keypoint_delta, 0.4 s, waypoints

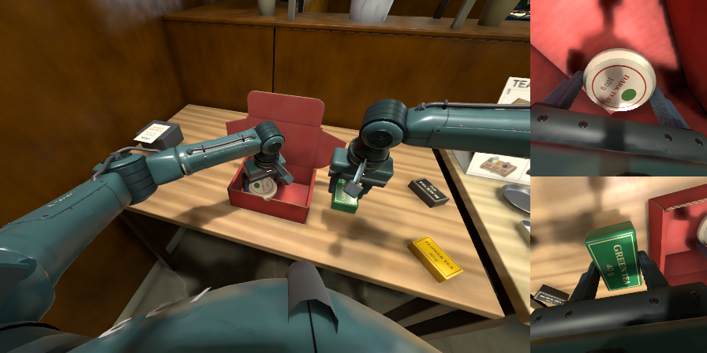R 197 376 320, 4 98 18, -96 -1 29, 55. L -12 481 431, -10 98 15, -88 -2 -47, 97. Base. Head 9 46. Camera 504, 0 71 70, 100 0 0

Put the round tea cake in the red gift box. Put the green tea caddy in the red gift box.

R500500500493499502507499497 L499505500490500494514499506 B500500500
